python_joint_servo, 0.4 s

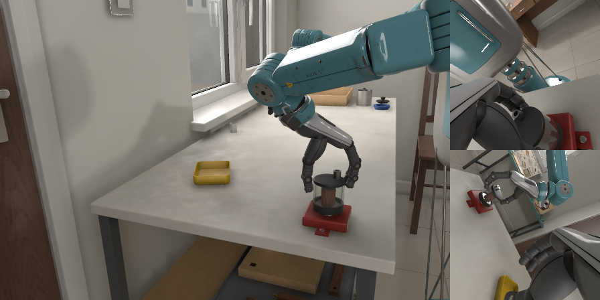R joints 68 58 -61 118 71 -44 -23, 529 -155 157, 41 8 -91, 28 94 21, 44, tips 15 17 124, 21 77 125, 4 77 125. L joints 97 21 -103 70 124 -93 -123, 473 126 77, 0 -2 -100, 98 21 -1, 64, tips 15 -7 125, 21 -86 126, 4 -86 126. Torso joints 229. Base. Camera 659 758 350, 1 -95 -30, -100 1 -4
right.servo_j([1.185, 1.017, -1.069, 2.063, 1.244, -0.769, -0.396])
right.gripper.move(0.044)
right.move_thumb(0.015, 0.017, 0.124)
right.move_index(0.021, 0.077, 0.125)
right.move_middle(0.004, 0.077, 0.125)
left.servo_j([1.685, 0.362, -1.797, 1.214, 2.156, -1.631, -2.143])
left.gripper.move(0.064)
left.move_thumb(0.015, -0.007, 0.125)
left.move_index(0.021, -0.086, 0.126)
left.move_middle(0.004, -0.086, 0.126)
torso.move(0.229)
base.move(0.000, 0.000, 0.000)

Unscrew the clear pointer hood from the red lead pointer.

right.move_middle(0.004, 0.076, 0.125)
left.servo_j([1.722, 0.206, -1.868, 1.213, 1.955, -1.825, -2.619])
